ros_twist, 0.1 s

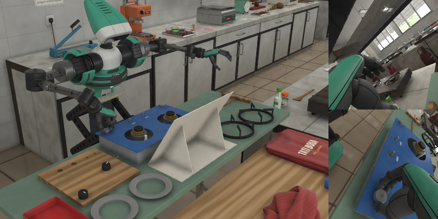R 455 -364 91, 0 0 -100, 7 100 0, 19, tips 14 29 124, 25 64 126, 6 64 125, -10 41 57, -22 42 51. L 544 514 226, 64 31 -71, -63 -33 -71, 73, tips 15 -3 125, 21 -91 126, 4 -91 125, -12 -91 122, -27 -91 108. Base. Camera 1688 -1382 872, -60 70 -40, 76 65 0

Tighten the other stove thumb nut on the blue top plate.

right_twist: {linear: {x: -0.001, y: 0.004, z: 0.000}, angular: {x: -0.01, y: 0.00, z: -2.05}}
right_gripper: {position: 0.005}
right_thumb: {thumb_x: 0.000, thumb_y: 0.000, thumb_z: 0.000}
right_index: {index_x: 0.000, index_y: 0.000, index_z: 0.000}
right_middle: {middle_x: 0.000, middle_y: 0.000, middle_z: 0.000}
right_ring: {ring_x: 0.001, ring_y: 0.010, ring_z: -0.006}
right_little: {little_x: 0.000, little_y: 0.000, little_z: 0.000}
left_twist: {linear: {x: 0.000, y: 0.000, z: 0.000}, angular: {x: 0.00, y: 0.00, z: 0.00}}
left_gripper: {position: 0.073}
left_thumb: {thumb_x: 0.000, thumb_y: 0.000, thumb_z: 0.000}
left_index: {index_x: 0.000, index_y: 0.000, index_z: 0.000}
left_middle: {middle_x: 0.000, middle_y: 0.000, middle_z: 0.000}
left_ring: {ring_x: 0.000, ring_y: 0.000, ring_z: 0.000}
left_little: {little_x: 0.000, little_y: 0.000, little_z: 0.000}
cmd_vel: {linear: {x: 0.000, y: 0.000}, angular: {z: 0.00}}
